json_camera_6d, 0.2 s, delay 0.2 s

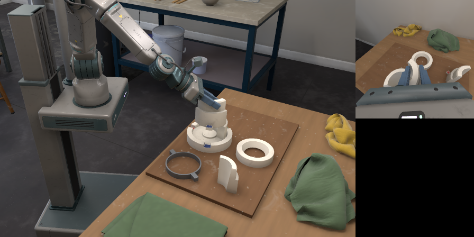R 130 -52 1197, 80 50 32, 0 54 -84, 24. Base. Camera 1615, 1 -84 -54
{"arm": {"position": [0.130, -0.052, 1.197], "rotation": [0.594, -0.679, -0.431, 0.002, 0.538, -0.843], "gripper": 0.024}, "base": [0.000, 0.000, 0.000]}

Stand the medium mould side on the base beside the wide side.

{"arm": {"position": [0.129, -0.006, 1.235], "rotation": [0.595, -0.680, -0.429, 0.007, 0.538, -0.843], "gripper": 0.000}, "base": [0.000, 0.000, 0.000]}
